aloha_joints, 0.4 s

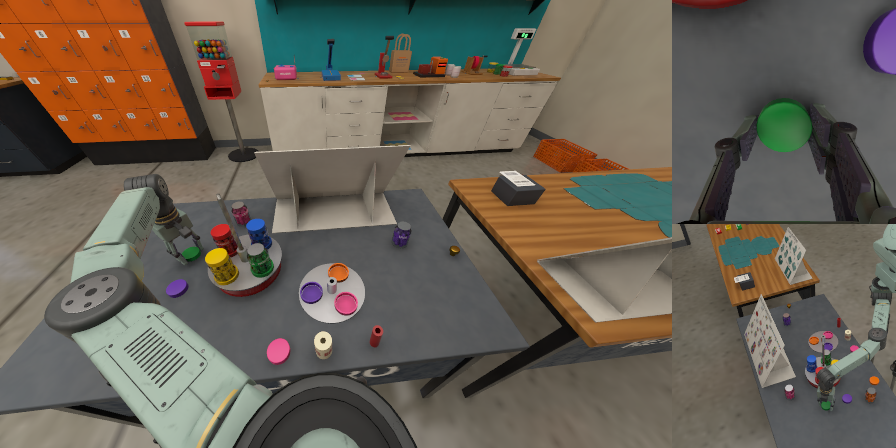R joints -62 91 93 48 87 88 141, 770 419 786, 0 0 -100, -80 60 0, 52. Torso joints 617. Base. Camera 239 -9 1353, 73 -8 -68, -11 -99 0
[-1.075, 1.590, 1.627, 0.836, 1.518, 1.543, 2.460, 0.43, 0.617, 0.000, 0.000, 0.000]

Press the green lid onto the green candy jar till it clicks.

[-1.246, 1.702, 1.562, 1.159, 1.452, 1.632, 2.302, 0.36, 0.617, 0.000, 0.000, 0.000]
